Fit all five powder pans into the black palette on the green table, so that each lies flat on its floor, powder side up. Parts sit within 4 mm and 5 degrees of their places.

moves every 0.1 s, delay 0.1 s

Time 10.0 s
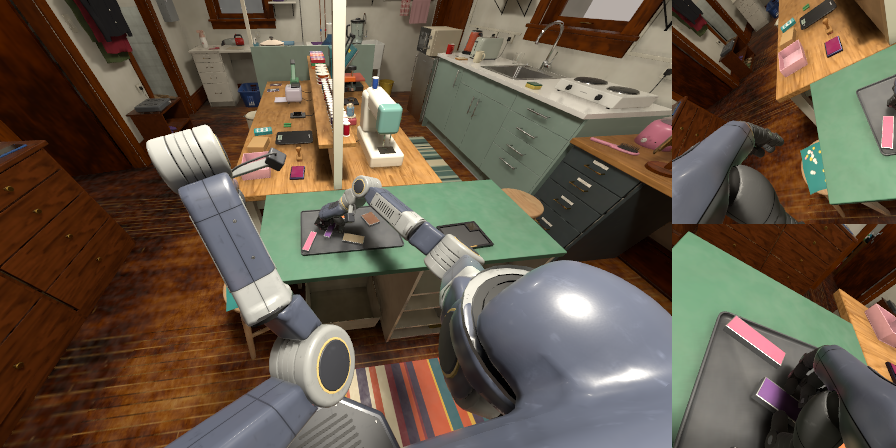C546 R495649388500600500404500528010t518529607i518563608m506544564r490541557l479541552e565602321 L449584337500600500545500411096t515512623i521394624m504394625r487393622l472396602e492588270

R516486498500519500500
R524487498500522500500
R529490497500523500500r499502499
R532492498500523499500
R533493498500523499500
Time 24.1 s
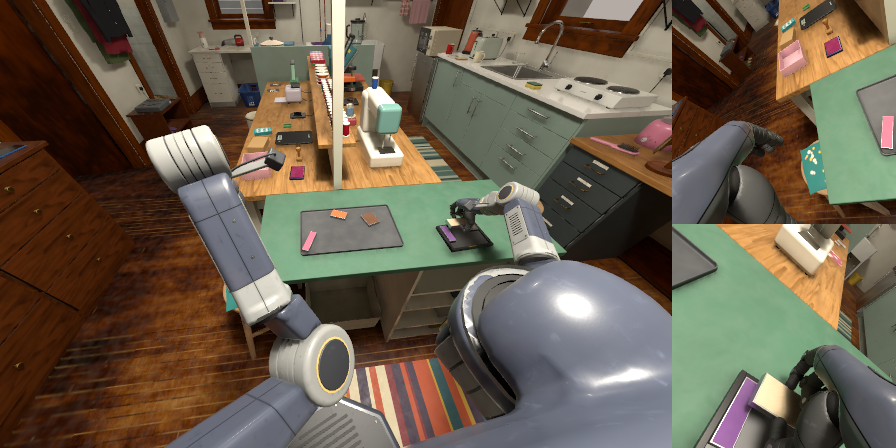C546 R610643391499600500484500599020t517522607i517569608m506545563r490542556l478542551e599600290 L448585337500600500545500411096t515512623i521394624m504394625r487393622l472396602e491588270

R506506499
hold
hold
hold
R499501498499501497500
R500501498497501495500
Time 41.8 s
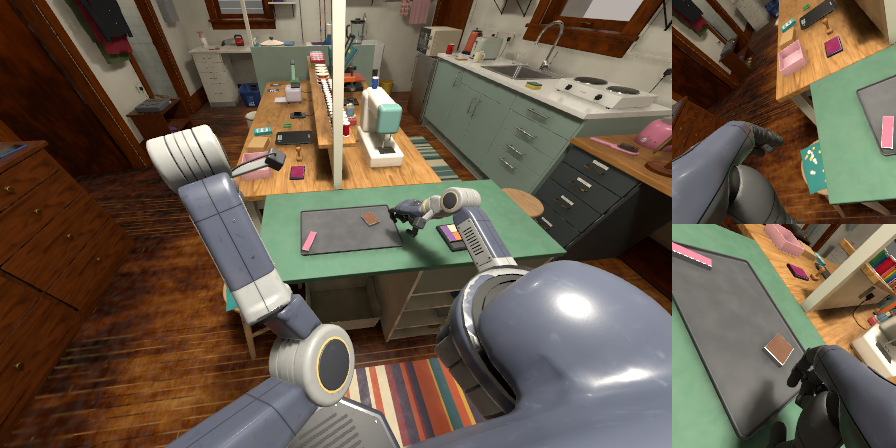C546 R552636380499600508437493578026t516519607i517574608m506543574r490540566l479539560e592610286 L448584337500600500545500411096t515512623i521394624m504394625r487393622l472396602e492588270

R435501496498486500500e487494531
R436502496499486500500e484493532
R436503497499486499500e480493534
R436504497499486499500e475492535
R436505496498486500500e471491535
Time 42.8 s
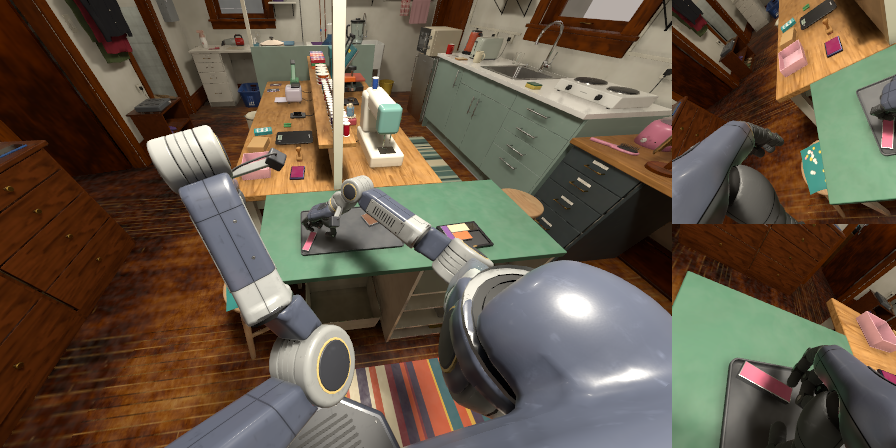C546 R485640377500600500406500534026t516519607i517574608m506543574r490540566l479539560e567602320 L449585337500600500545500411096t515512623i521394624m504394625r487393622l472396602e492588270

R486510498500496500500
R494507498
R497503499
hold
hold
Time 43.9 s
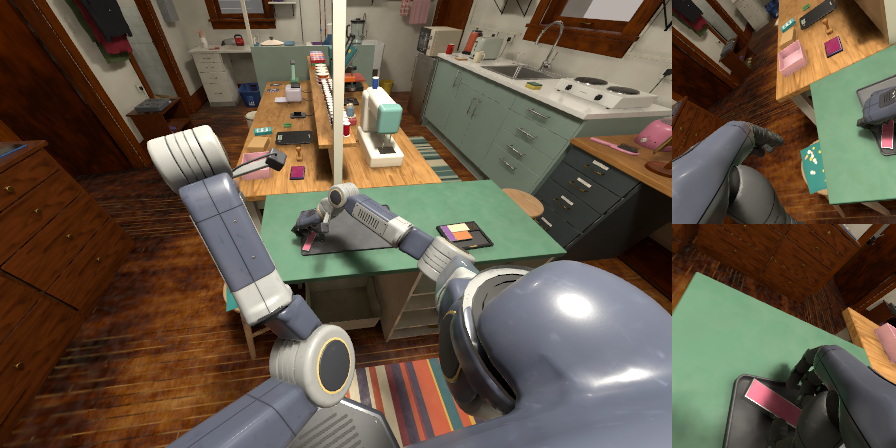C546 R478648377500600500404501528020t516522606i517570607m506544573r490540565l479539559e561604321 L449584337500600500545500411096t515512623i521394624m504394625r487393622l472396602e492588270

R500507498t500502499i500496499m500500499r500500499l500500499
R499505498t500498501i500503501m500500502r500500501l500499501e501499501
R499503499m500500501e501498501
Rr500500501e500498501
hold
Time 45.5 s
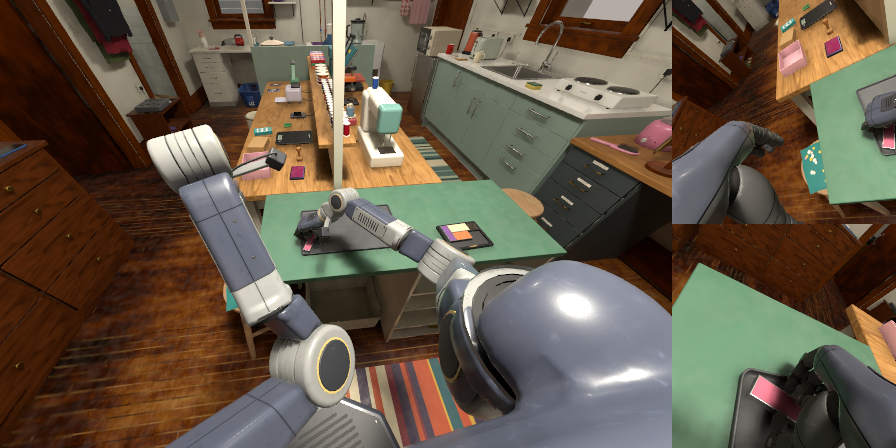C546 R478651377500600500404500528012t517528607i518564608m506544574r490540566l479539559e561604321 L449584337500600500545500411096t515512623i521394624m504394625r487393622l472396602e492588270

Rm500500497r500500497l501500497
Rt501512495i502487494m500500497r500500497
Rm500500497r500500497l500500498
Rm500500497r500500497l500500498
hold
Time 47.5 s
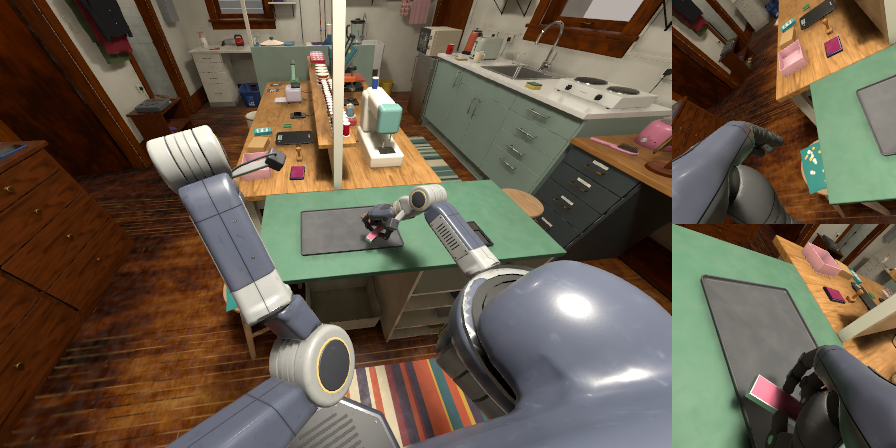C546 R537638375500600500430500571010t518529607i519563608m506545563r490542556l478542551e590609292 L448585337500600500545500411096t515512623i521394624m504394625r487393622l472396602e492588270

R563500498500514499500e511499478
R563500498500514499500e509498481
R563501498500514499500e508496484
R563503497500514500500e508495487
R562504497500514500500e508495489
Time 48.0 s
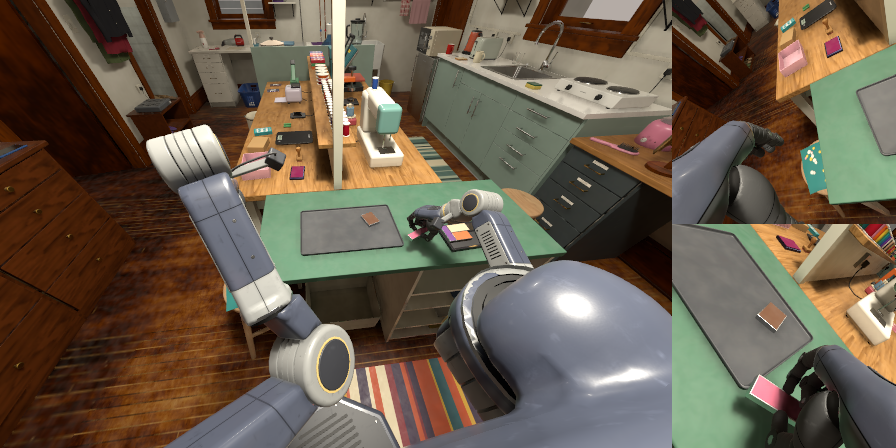C546 R573638374500600500451500587010t518529607i519563608m506545563r490542556l478542551e596609279 L448585337500600500545500411096t515512623i521394624m504394625r487393622l472396602e492588270

R559504498500514499500e502499495
R554505498500515499500e493507502
R544508498500513500500e488512506
R534509498500509499500e488511509
R524509498500506499500e490507508
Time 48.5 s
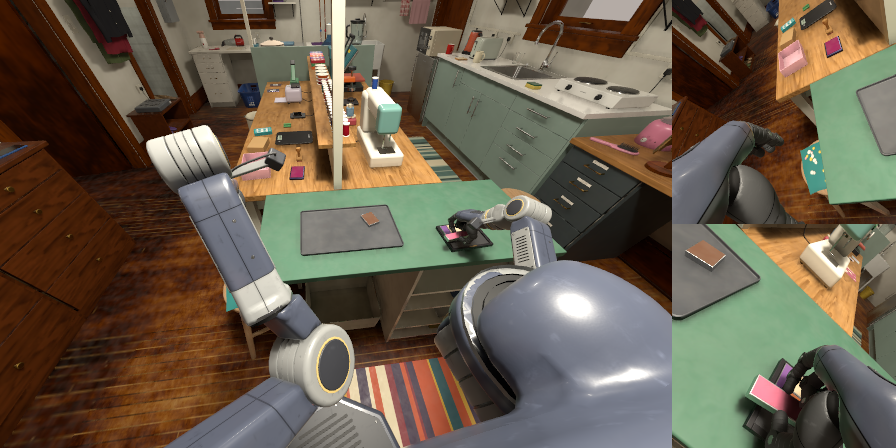C546 R604641373499600500476500597010t518529607i519563608m506545563r490542556l478542551e594611277 L448584337500600500545500411096t515512623i521394624m504394625r487393622l472396602e491588270

R514509499500504499500e493505506
R507507499e496503504
hold
hold
hold
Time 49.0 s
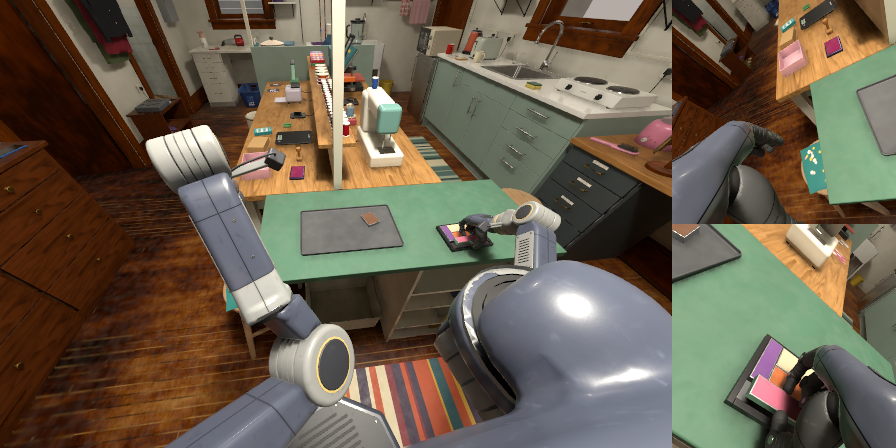C546 R612644373500600500483500598010t518529607i519563608m506545563r490542556l478542551e591614279 L448584337500600500545500411096t515512623i521394624m504394625r487393622l472396602e491588270

hold
R499503498500501499500
R499506498499502498500
R500507499
R500506499
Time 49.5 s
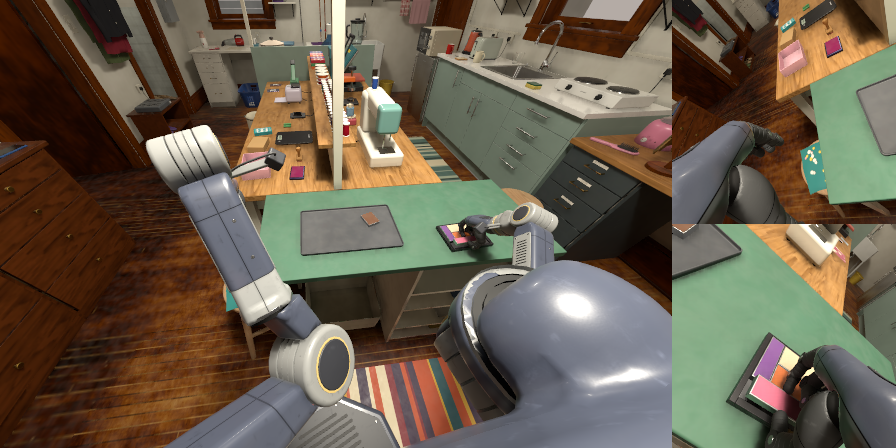C546 R612646373502600499484501599010t518529607i519563608m506545563r490542556l478542551e590614279 L448584337500600500545500411096t515512623i521394624m504394625r487393622l472396602e491588270

R500505499
R500503499
R499501500
R499500501
R499500501
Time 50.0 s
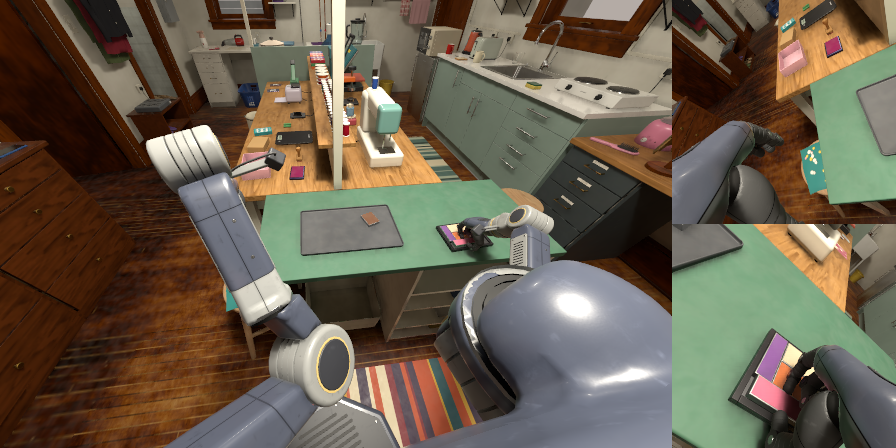C546 R612648373502600499484502599010t518529607i519563608m506545563r490542556l478542551e590615279 L448584337500600500545500411096t515512623i521394624m504394625r487393622l472396602e491588270

hold
R500500500
hold
hold
R499500498502500500500
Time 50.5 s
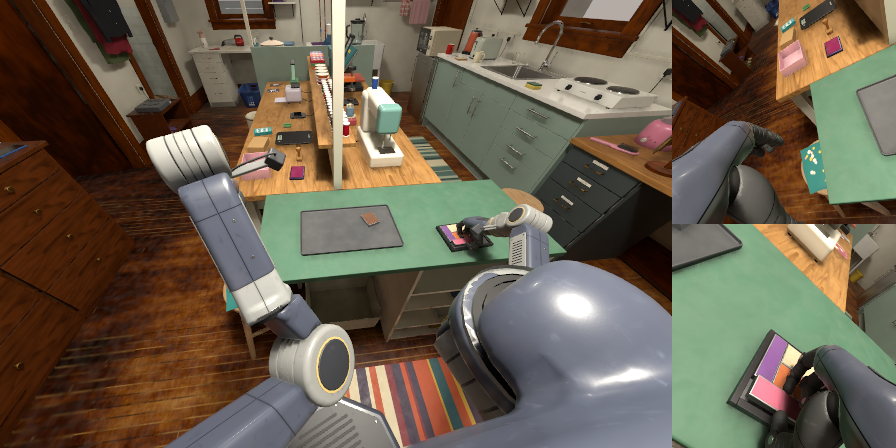C546 R611648374502600499484502599010t518529607i519563608m506545563r490542556l478542551e590615280 L448584337500600500545500411096t515512623i521394624m504394625r487393622l472396602e491588270

R499501497508500500500
R499501496513501499500e480519489
R499501497510501499500e481516495
R500502498
R499502499e495502505
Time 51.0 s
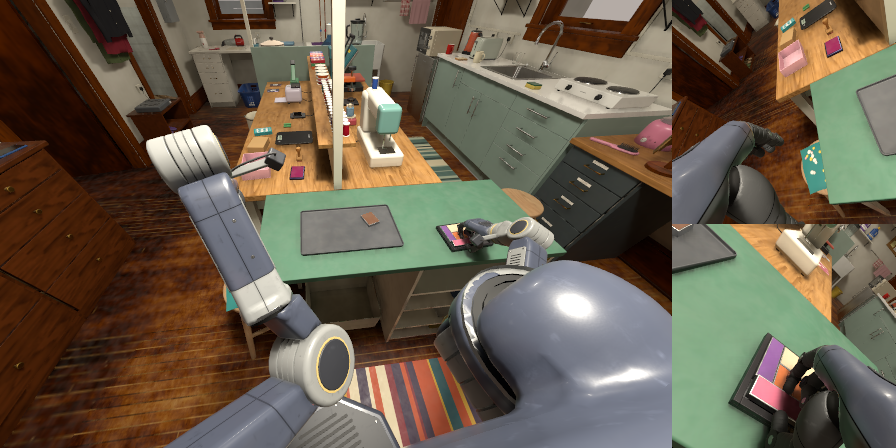C546 R611648374503599513485488598010t518529607i519563608m506545563r490542556l478542551e583621276 L448584337500600500545500411096t515512623i521394624m504394625r487393622l472396602e492588270

R498501499e494503506
R496501498e495503504
R497501498e496502504
Re496501505
R499501499
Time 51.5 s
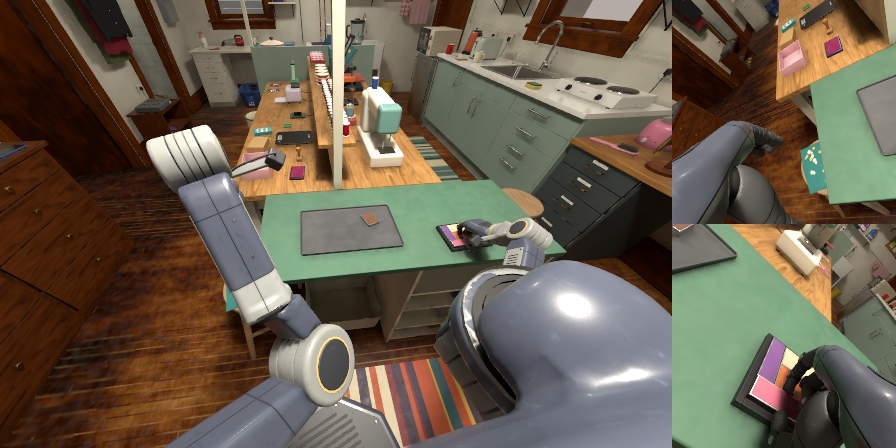C546 R611649374503599513485488598010t518529607i519563608m506545563r490542556l478542551e580623277 L448584337500600500545500411096t515512623i521394624m504394625r487393622l472396602e491588270

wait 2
Rt501506497i501493497
Rt501500500i500499500
Rt500498500i500501500
Rt500497501i500503500
Rt499496500i500504500
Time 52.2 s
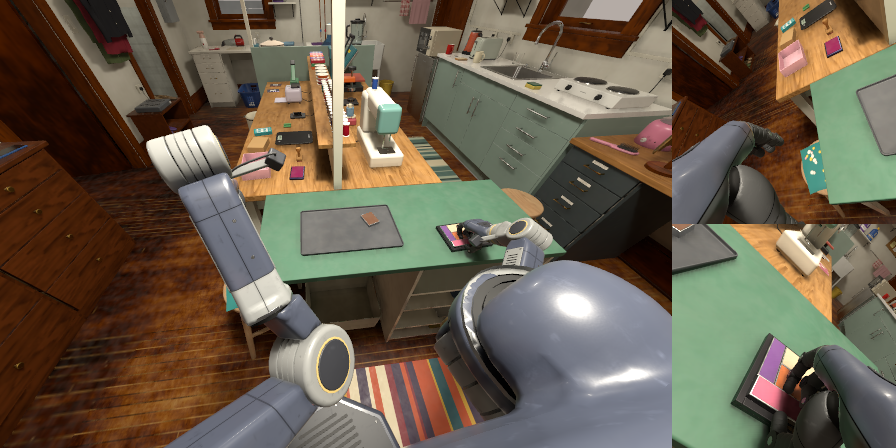C546 R611649374503599513485488598012t518528607i519564608m506545563r490542556l478542551e579623278 L448585337500600500545500411096t515512623i521394624m504394625r487393622l472396602e491588270

Ri499504500
Ri499504500
Ri500503501
Ri500503501
R500499499
hold
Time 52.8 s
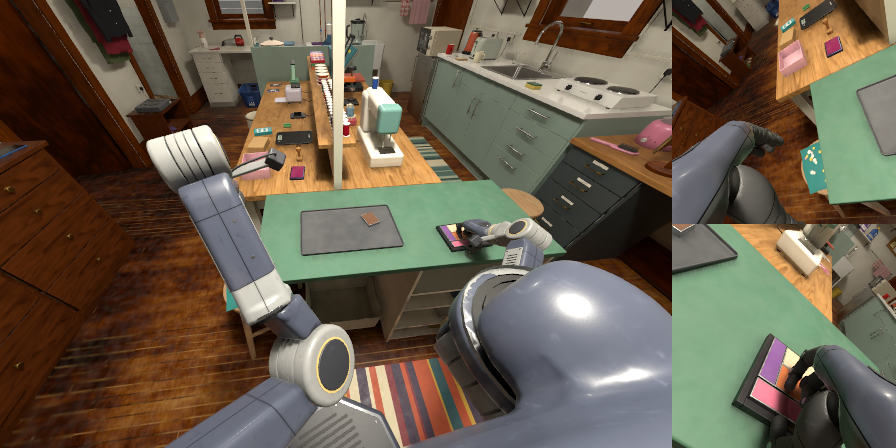C546 R611649374503599513485488598018t517524607i518569608m506545563r490542556l478542551e579623278 L448585337500600500545500411096t515512623i521394624m504394625r487393622l472396602e491588270

hold
R500495499t499496500i499504500m500499503r500499502l500499501
R499490499t498491500i498510499m500500506r500498506l501497503
R494485501500504500500t498492500i498508499m500500506r500499505l500499504
R488481503500509501500t500495500i499504499m500500506l501499503
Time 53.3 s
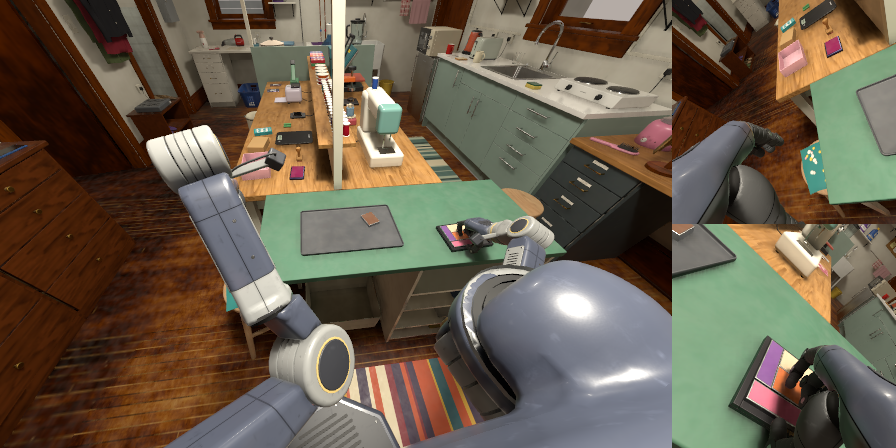C546 R611647374503599513485488598024t516520607i517574608m506544566r490541558l478541552e580623278 L448585337500600500545500411096t515512623i521394624m504394625r487393622l472396602e491588270

R477482507500514502500m500499505r500500502l501499506
R467485512500518502500m500499504r500500502
R458488516499520502500m500500503r500500502
R454491517499520502500r500500502
R452494518499520502500r500500502
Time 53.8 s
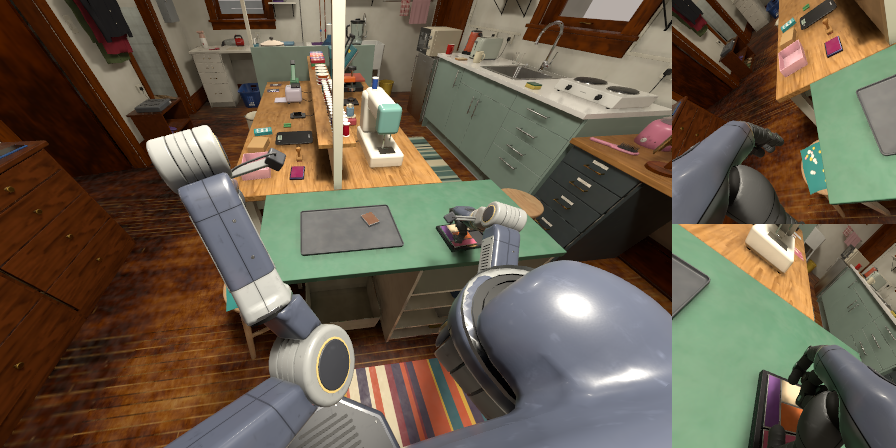C546 R596638380503599511513489598031t516516607i516578607m506543573r490541563l479539559e574625281 L448585337500600500545500411096t515512623i521394624m504394625r487393622l472396602e491588270

R452495518499521502500r500500502
R451497518499521502500r500500502
R451499518499520502500
R451500518498520502500
R452502518498520502500
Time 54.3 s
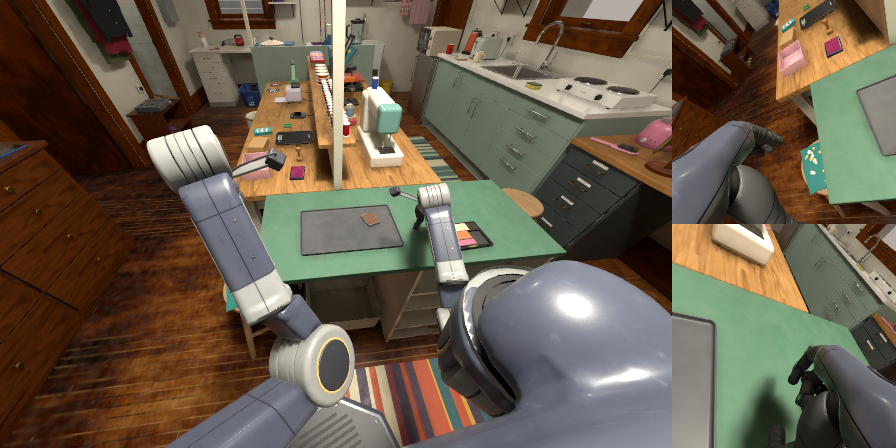C546 R570636390503600508550492586031t516516607i516578607m506544574r490540566l479539559e566624294 L448585337500600500545500411096t515512623i521394624m504394625r487393622l472396602e492588270

R452504519498520502500e480481540
R453505518498520502500e476478540
R457506516498520502500e471477536
R462508514498519502500
R470510510499516501500
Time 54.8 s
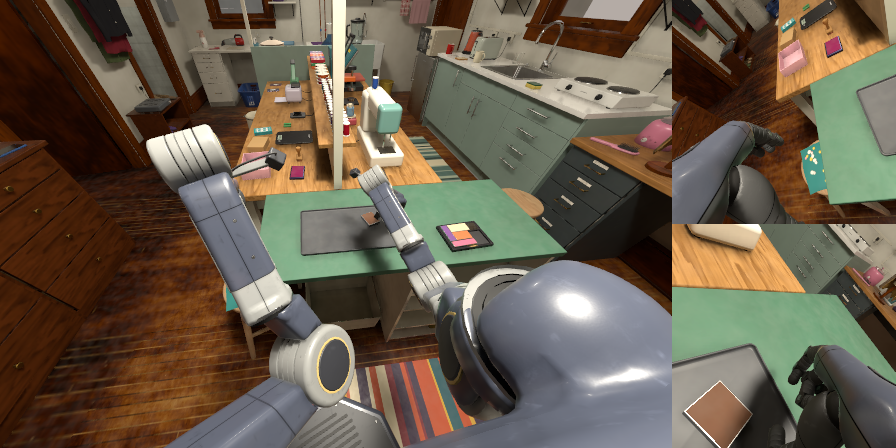C546 R544638400501600502579498561031t516516607i516578607m506544574r490540566l479539559e554613315 L449584337500600500545500411096t515512623i521394624m504394625r487393622l472396602e492588270

R478511507499511501500
R487510504499507501500
R494508502
R498505500501501500500
hold
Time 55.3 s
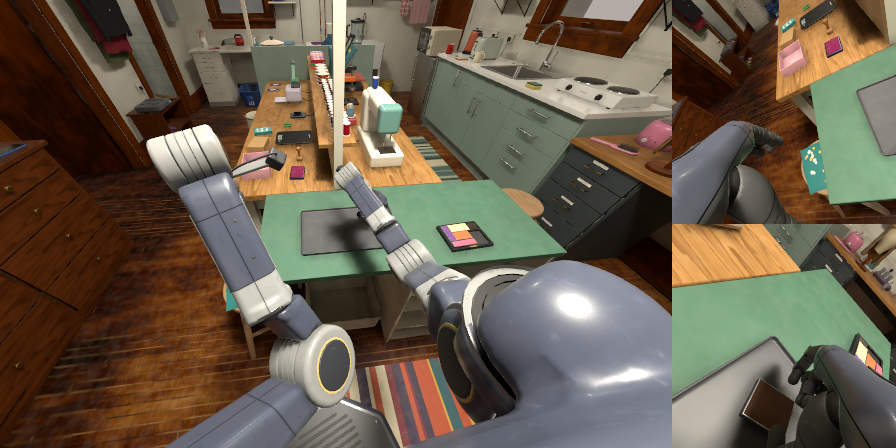C546 R534643404500600500589500545031t516516607i516578607m506544574r490540566l479539559e543607322 L449584337500600500545500411096t515512623i521394624m504394625r487393622l472396602e492588270

R499500498500500500500
hold
R500501499t499497504i499504505
R501505500t499496504
R502509500i499503504
R501511499
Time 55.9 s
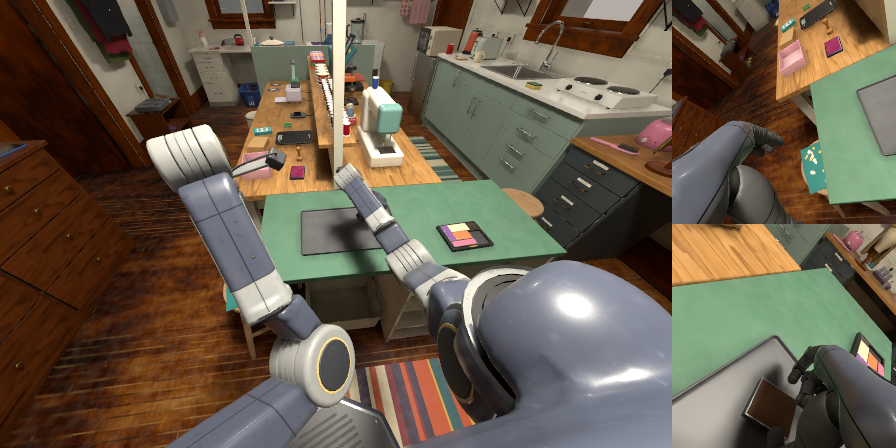C546 R534644405500600500590500544035t515513610i515582611m506544574r490540566l479539559e543607322 L449584337500600500545500411096t515512623i521394624m504394625r487393622l472396602e492588270

R501512499t500500501
R500510499
R500507498
R499505499
hold
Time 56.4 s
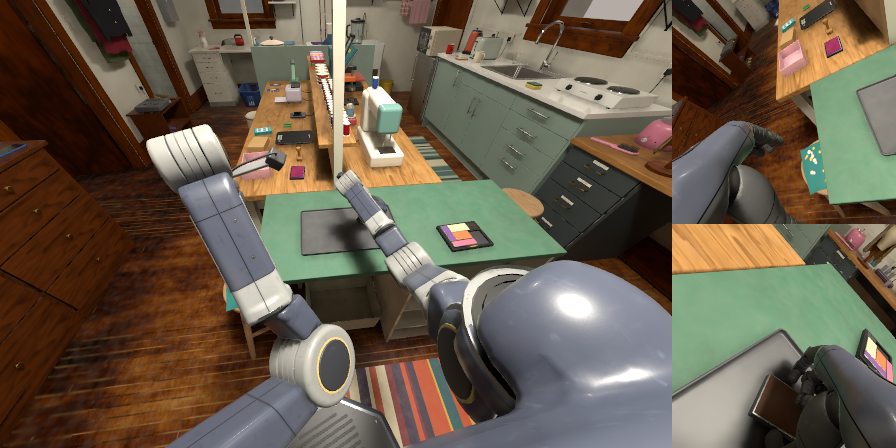C546 R534650405500600500590500544036t515512612i515582612m506544574r490540566l479539559e543608321 L449584337500600500545500411096t515512623i521394624m504394625r487393622l472396602e492588270

hold
R500500498
hold
hold
Rt501504495i501495495
Rt501505495
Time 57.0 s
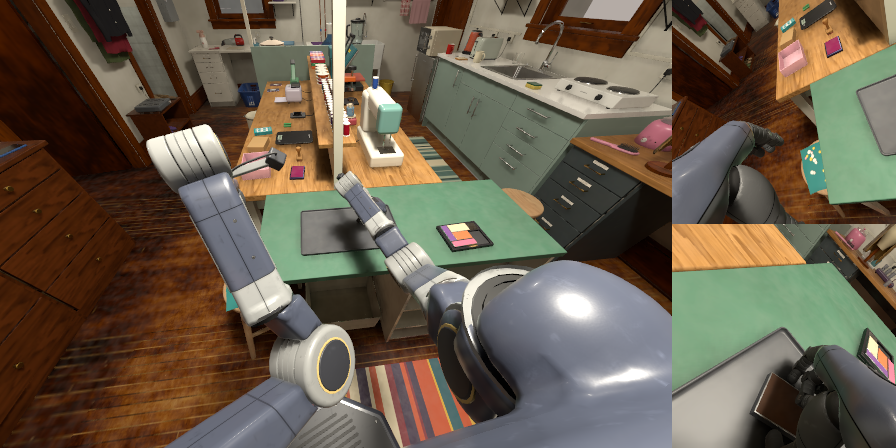C546 R534651405500600500590500544036t515512612i515582612m506544574r490540566l479539559e543608321 L449584337500600500545500411096t515512623i521394624m504394625r487393622l472396602e492588270

Ri501495496
Rt500503498i500500499
Rt500504500i500496500m500500499r500500499
Rt500508499i501491498m500500497r500500497l500500498
Rt501512498i502487496l501500497
Rm500500497r500500497
Rt501514496i502486495m500500497r500500497l501501497
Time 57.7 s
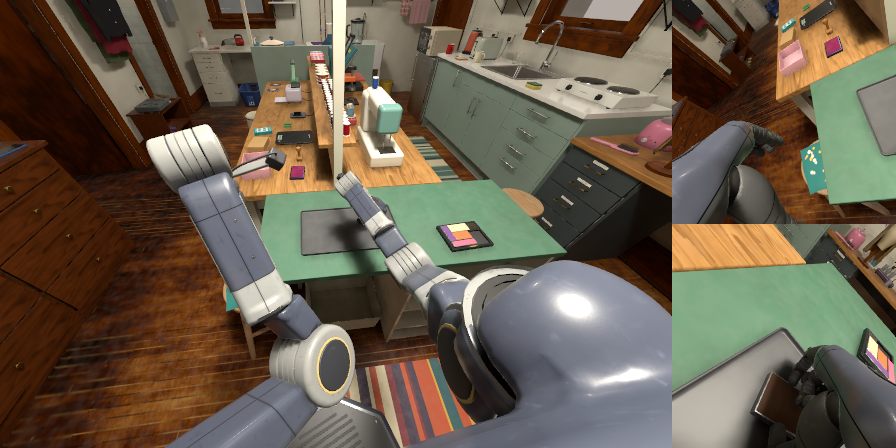C546 R534651405500600500590500544028t516518607i516576608m506544572r490540564l479539558e543608321 L449584337500600500545500411096t515512623i521394624m504394625r487393622l472396602e492588270

Rm500500497
Rm500500497r500500497l500500498
R500499499m500500497r500501497l500500498
R500495499
R501489499m500500497r500501497l500501498
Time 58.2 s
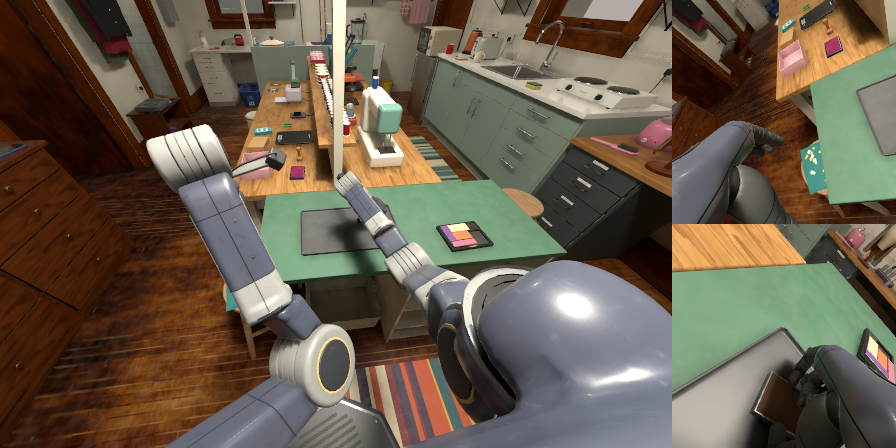C546 R534650405500600500590500544028t516518607i516576608m506544567r490540560l479539554e543608321 L449584337500600500545500411096t515512623i521394624m504394625r487393622l472396602e492588270

R507484497
R516481494500502500500
R529482491500504500500m500501498r500501499l500501499
R539485489500504500500
R548488486500504500500
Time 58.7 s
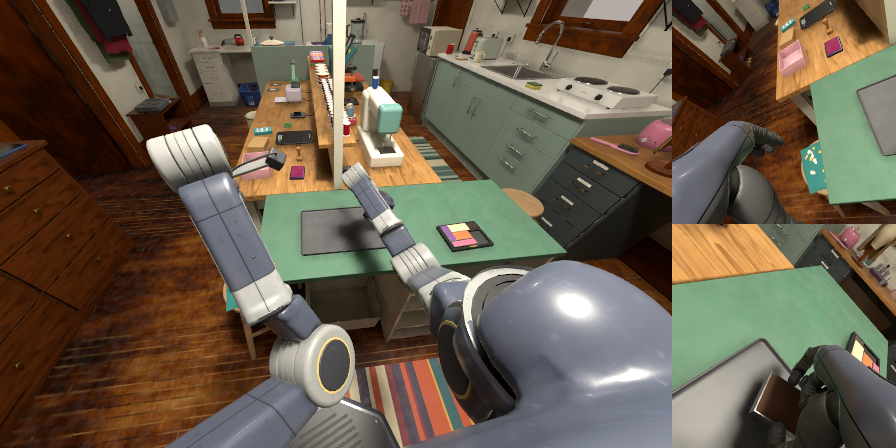C546 R541642403500600500591500542028t516518607i516576608m506544564r490541557l478540552e547609320 L449584337500600500545500411096t515512623i521394624m504394625r487393622l472396602e492588270

R554490485500505500500r499501499l500501499e528505489
R556493484500505500500
R557495484500505500500
R557497484500505500500
R556498484500504499500
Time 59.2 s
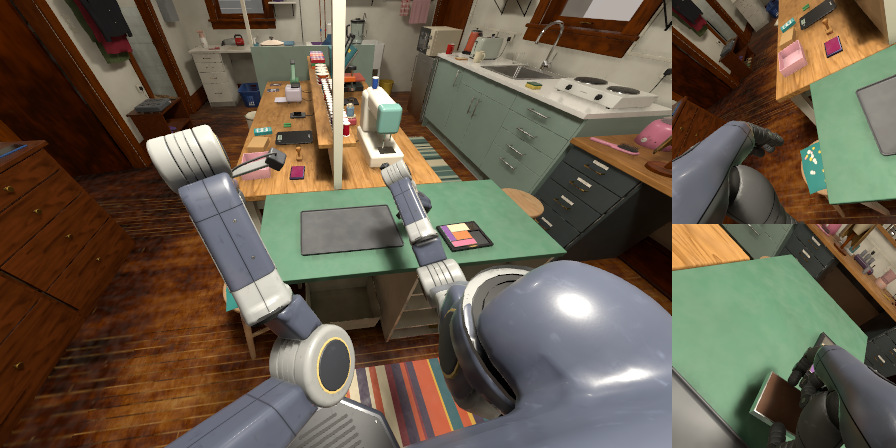C546 R571637395499600500594501534028t516518607i516576608m506545563r490543556l478542551e561613313 L449584337500600500545500411096t515512623i521394624m504394625r487393622l472396602e492588270

R556500484500504499500
R556500484500505500500
R557502484500505500500e521497491
R555504485500505499500e520495491
R551505486500505499500
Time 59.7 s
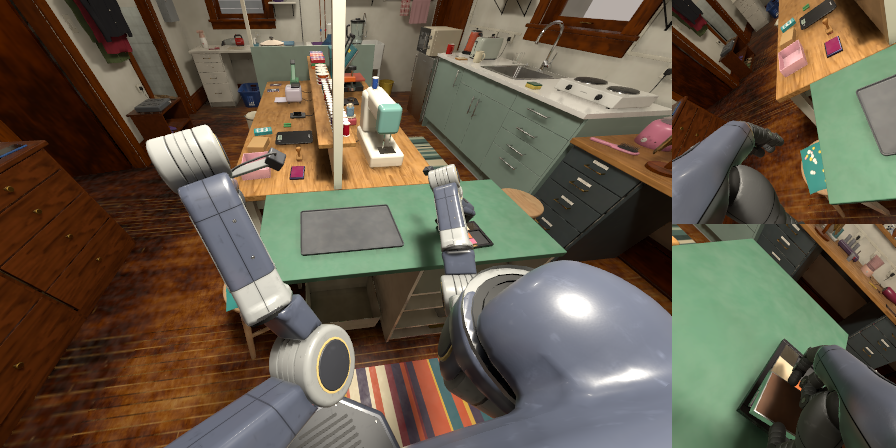C546 R602637387499600500597501525028t516518607i516576608m506545563r489543556l478542551e572614306 L448584337500600500545500411096t515512623i521394624m504394625r487393622l472396602e492588270

R544506487501504500500
R535508489501503500500
R527509492500503499500
R516509495500502499500
R508508496
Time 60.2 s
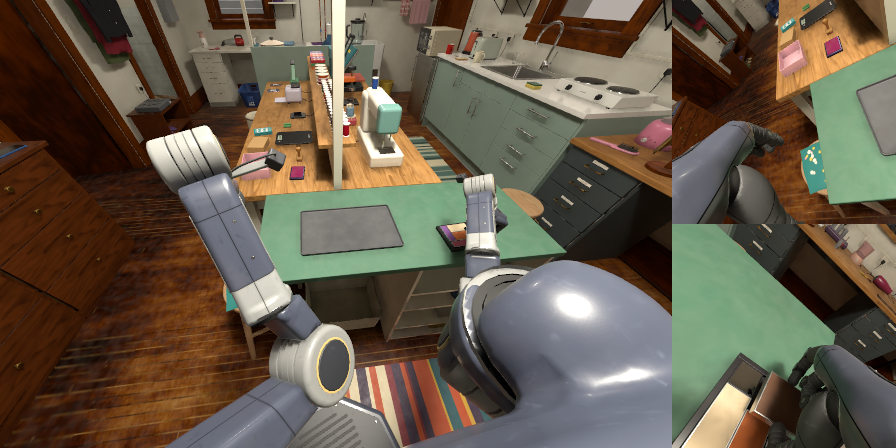C546 R625642381499600500598501518028t516518607i516576608m506545563r489543556l478542551e578612303 L448585337500600500545500411096t515512623i521394624m504394625r487393622l472396602e491588270

R503505497
hold
hold
R500503499501500500500
R500506498502500501500
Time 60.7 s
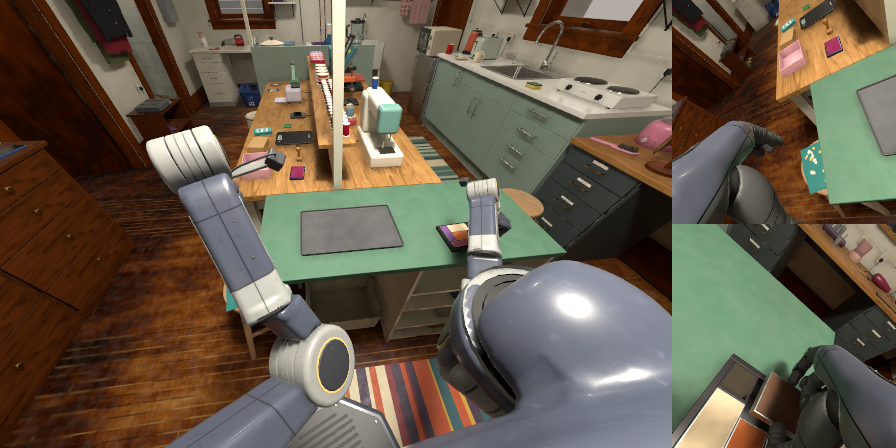C546 R627644380500600500598500517028t516518607i516576608m506545563r489543556l478542551e578613302 L448585337500600500545500411096t515512623i521394624m504394625r487393622l472396602e491588270

R500507498
R500506499
R500505499
R499503499
R498501498
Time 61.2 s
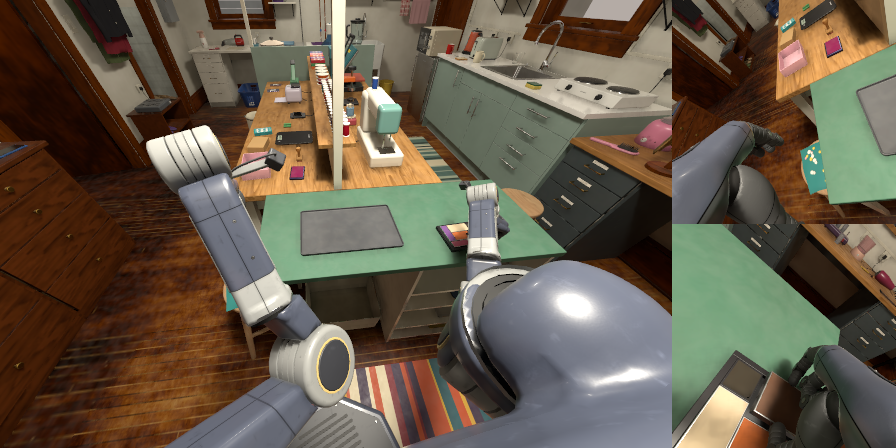C546 R628648380499600501598501517028t516518607i516576608m506545563r489543556l478542551e577614301 L448585337500600500545500411096t515512623i521394624m504394625r487393622l472396602e492588270

R497500498
hold
R498499499
R498500499
hold
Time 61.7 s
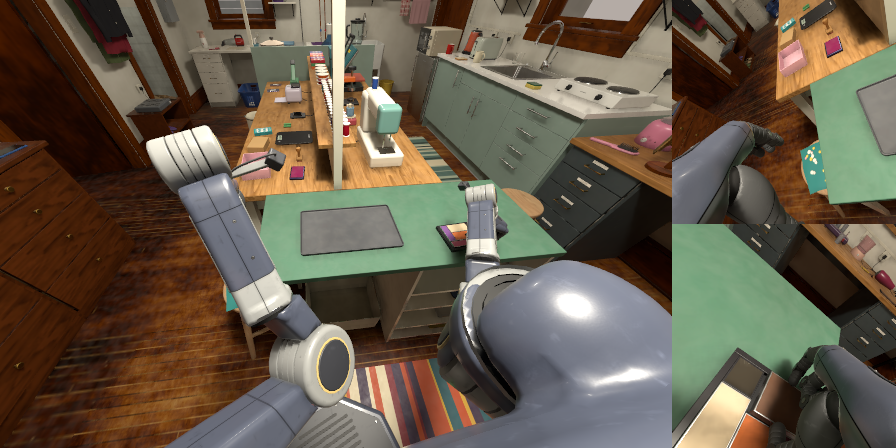C546 R627648380499600502598501517028t516518607i516576608m506545563r489543556l478542551e577614301 L448585337500600500545500411096t515512623i521394624m504394625r487393622l472396602e492588270

hold
R500500499499500501500
R501501500495500503500
R501501501491500504500
R500500501493500503500
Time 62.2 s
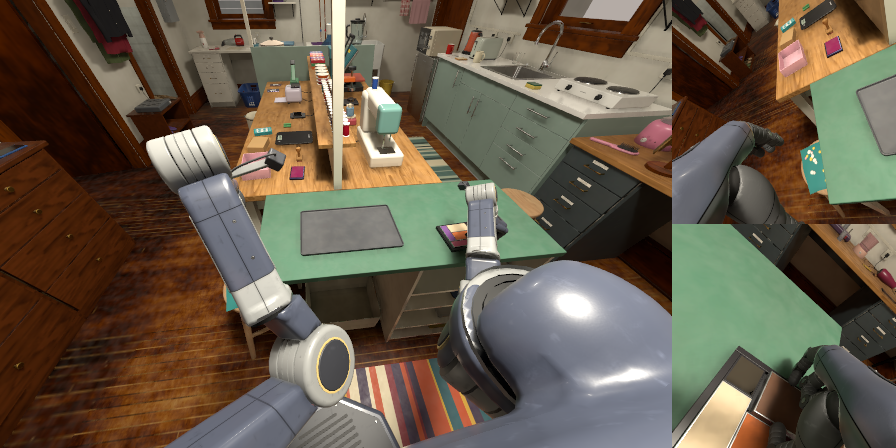C546 R627648380497600498598504517028t516518607i516576608m506545563r489543556l478542551e578613303 L448585337500600500545500411096t515512623i521394624m504394625r487393622l472396602e491588270

R499499501
R499499500
R499500500
R500500500501500500500
R500500499503500501500
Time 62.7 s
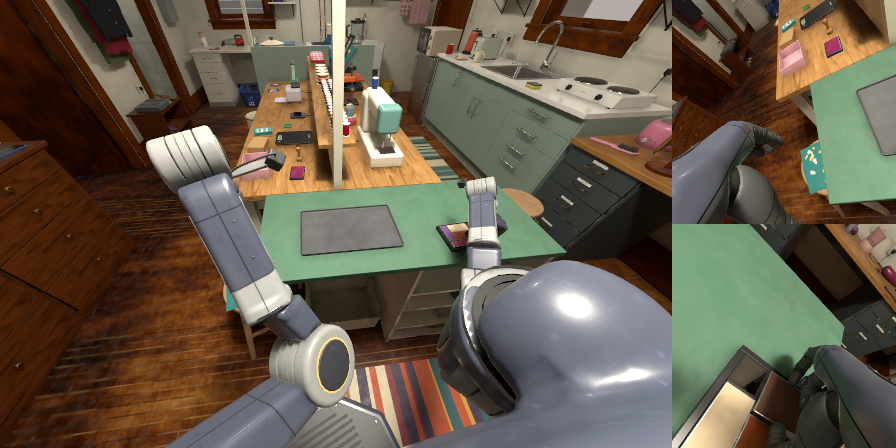C546 R627648381494599492598507517028t516518607i516576608m506545563r489543556l478542551e578609306 L448585337500600500545500411096t515512623i521394624m504394625r487393622l472396602e492588270

R500501499505500501500
R500502498506500501500
R499502498505500501500
hold
R500501498501500500500
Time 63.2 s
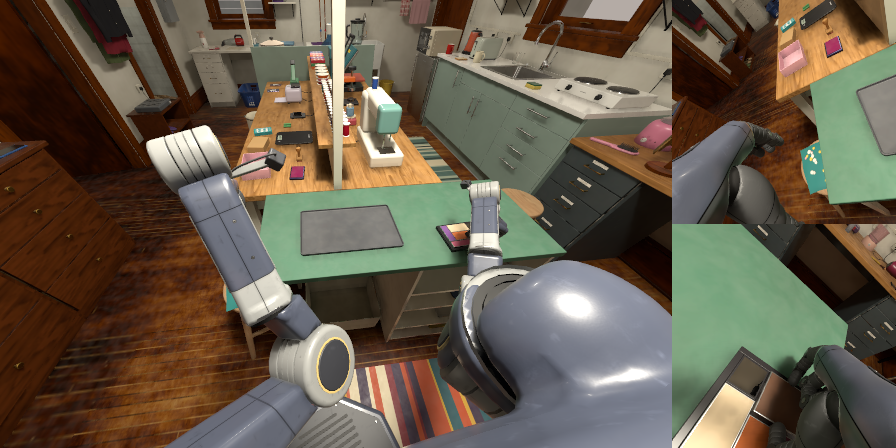C546 R627649381492600500598508517028t516518607i516576608m506545563r489543556l478542551e578612303 L448585337500600500545500411096t515512623i521394624m504394625r487393622l472396602e491588270

hold
hold
Rt500507498i501493498
Rt499500500i500499500
Rt500498500i500501500
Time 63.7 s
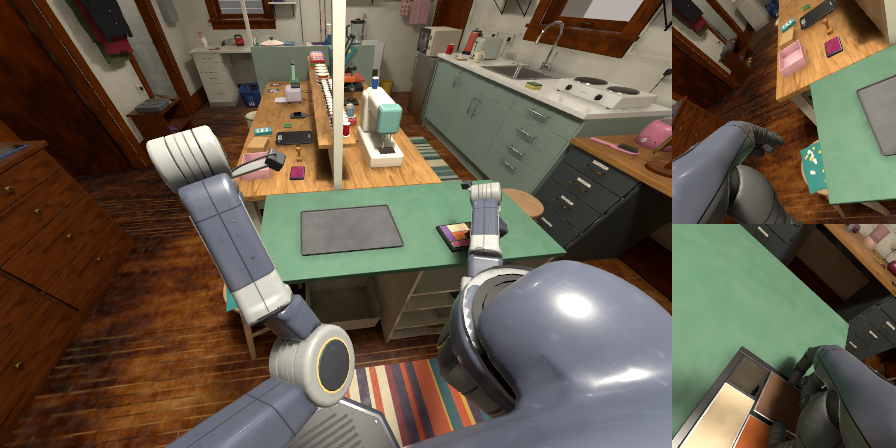C546 R627649381492600500598508518028t516518607i516576608m506545563r489543556l478542551e578612303 L448585337500600500545500411096t515512623i521394624m504394625r487393622l472396602e492588270

R499500499t500497502i500503501
Rt499495504i499505504
hold
hold
Rt500495502
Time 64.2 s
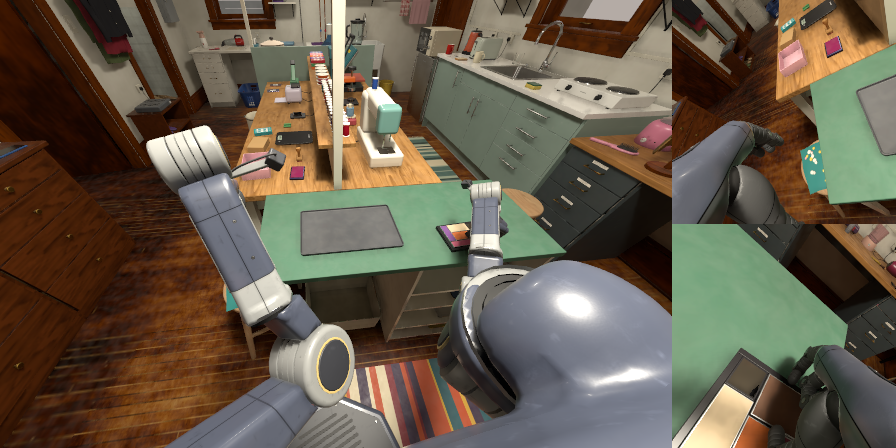C546 R627648381492600501598507518033t515515610i515580611m506545563r489543556l478542551e578612303 L448585337500600500545500411096t515512623i521394624m504394625r487393622l472396602e492588270

hold
Rt500496502
R499502498t500496502
hold
R499501499
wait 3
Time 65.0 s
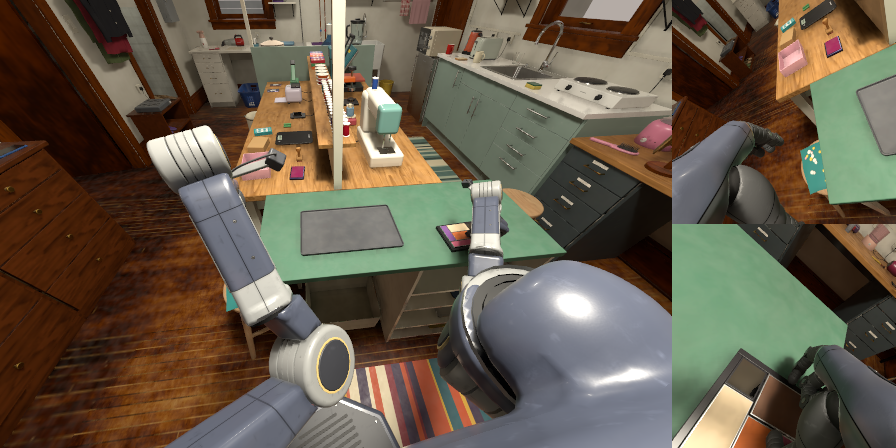C546 R627648381492600500598508517037t515511612i515581612m506545563r489543556l478542551e578612303 L448585337500600500545500411096t515512623i521394624m504394625r487393622l472396602e492588270

R499497498t500494505i500503505m500499505r500500503l501498504
R499490498m500500506r500499504l500499503
R496481498500500499500t500497504m500500506r500498507l501498506
R491474496t500502500m500500506r500499504e504497501
R480470493500500498500m500499505r500501504l500500503e501500499
R470469489500500497500m500499504r500500502l500500502
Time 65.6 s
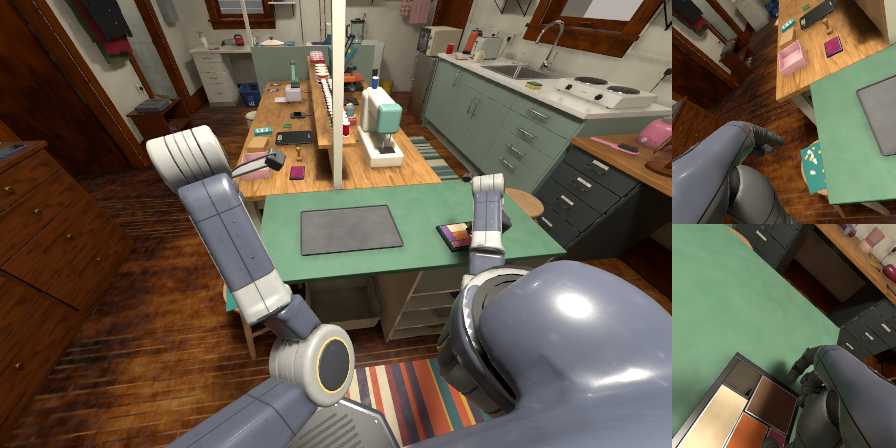C546 R625640380493600500598507518043t515507617i515584617m506544570r490541562l478540556e579611303 L448584337500600500545500411096t515512623i521394624m504394625r487393622l472396602e491588270

R458471486t500501499r500500502
R452474485500500498500
R452479485499500498500r500499501l501500501
R456484485499500498500r500499501
R463489488e493502502
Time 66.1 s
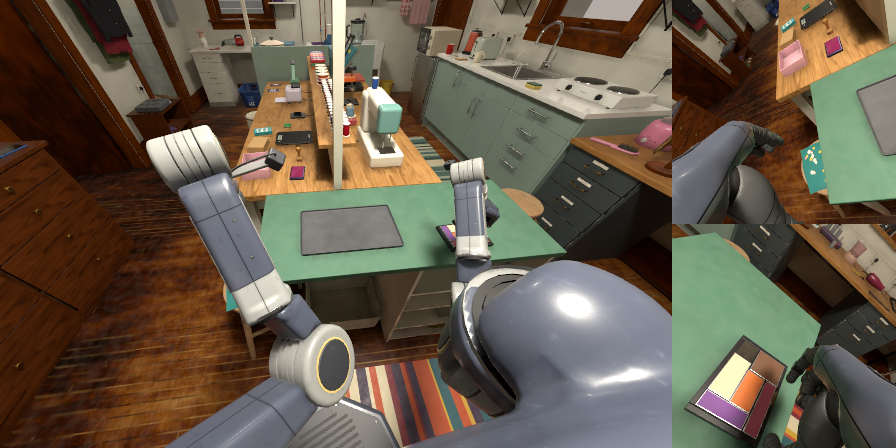C546 R603625374498600501598502517040t515509615i515584617m506543574r490541565l478540558e574616302 L448585337500600500545500411096t515512623i521394624m504394625r487393622l472396602e492588270

R471492490499500499500r500500501l500499501e494501503
R479494493e486504506
R486497495e478506507
R493500497e485504504
hold
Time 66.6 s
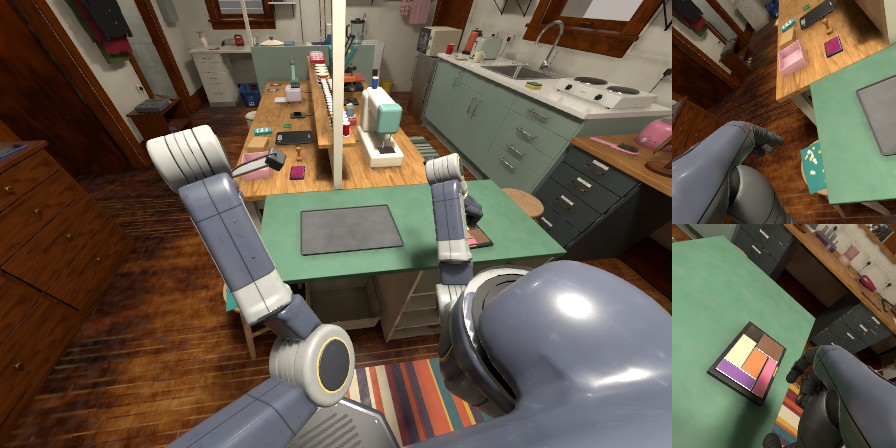C546 R589620369500600500598500518040t515509615i515584617m506543574r490540566l478539560e566618303 L448584337500600500545500411096t515512623i521394624m504394625r487393622l472396602e492588270

hold
hold
hold
hold
hold
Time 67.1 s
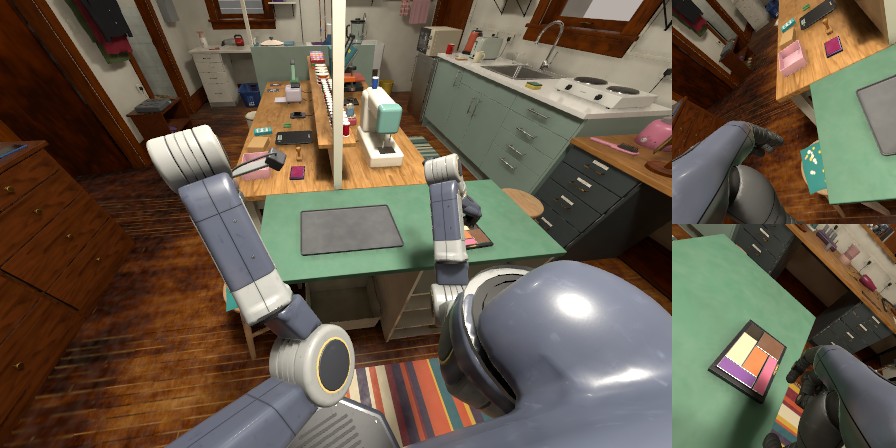C546 R589621369500600500598500518040t515509615i515584617m506543574r490540566l478539560e565619304 L448584337500600500545500411096t515512623i521394624m504394625r487393622l472396602e492588270

hold
hold
hold
hold
hold
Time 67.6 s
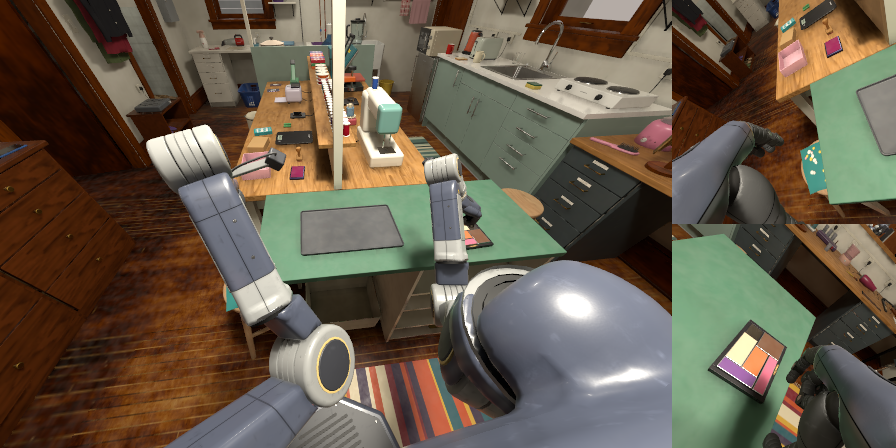C546 R589621369500600500598500518040t515509615i515584617m506543574r490540566l478539560e565619304 L448584337500600500545500411096t515512623i521394624m504394625r487393622l472396602e492588270

done
